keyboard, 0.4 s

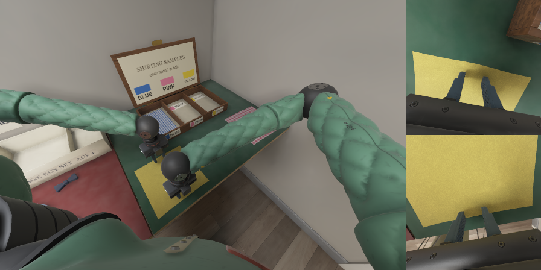R -79 591 217, 0 100 0, 78 0 62, 34. L -209 592 382, 0 100 -1, 79 1 62, 34. Base. Head 13 48. Camera 1439, 0 74 67, 100 0 0

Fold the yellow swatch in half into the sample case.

R> f14 L> d1 f13 s1
